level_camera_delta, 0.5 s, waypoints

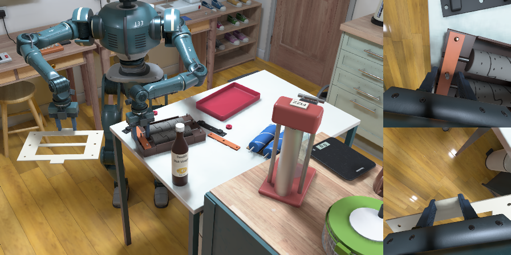R -499 991 1391, 0 100 -1, 100 0 6, 49. L -199 1045 1429, 0 100 1, 90 0 44, 44. Base. Camera 1099, 1 57 82, 100 -2 0

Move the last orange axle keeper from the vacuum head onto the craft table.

R500499500499499500490 L500499500500499501456 B500500500
